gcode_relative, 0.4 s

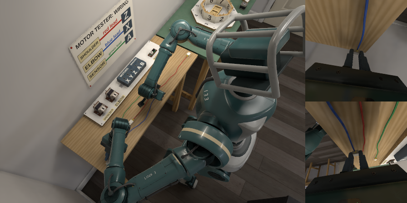R 373 -41 42, 1 -56 -83, 100 0 1, 17. L 375 395 43, 0 60 -80, -100 0 0, 17. Base. Camera 88 467 1007, 26 -40 -88, -85 -53 0

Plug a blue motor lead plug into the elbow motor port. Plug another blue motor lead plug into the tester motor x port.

T1 G91 G1 X15.1 Y3.7 Z44.6 A14.9 B-0.3 C0.2 S0.2
T2 G91 G1 X12.1 Y-23.8 Z46.3 A-15.0 B0.3 C-0.1 S0.0
